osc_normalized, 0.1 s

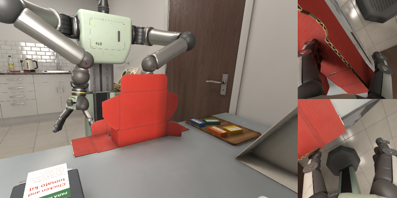R 352 -223 850, 19 -17 -97, -42 -91 8, 126, tips 0 -75 145, 23 74 147, 0 74 147, -23 74 147. L 421 82 829, 9 -6 -99, -76 64 -11, 126, tips 0 74 145, 23 -75 146, 0 -75 147, -23 -73 147. Base. Camera 1074 -290 1146, -83 50 -22, 51 86 3

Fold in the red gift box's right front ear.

[0.105, 0.043, 0.007, 0.037, 0.067, 0.006, -1.00, 0.000, 0.000, 0.000, 0.000, 0.000, 0.000, 0.000, 0.000, 0.000, 0.000, 0.000, 0.000, 0.000, 0.000, 0.000, 0.000, 0.000, 0.000, -0.85, 0.000, 0.000, 0.000, 0.000, 0.006, 0.002, 0.000, 0.000, 0.000, 0.000, 0.000, 0.000, 0.000, 0.000, 0.000]
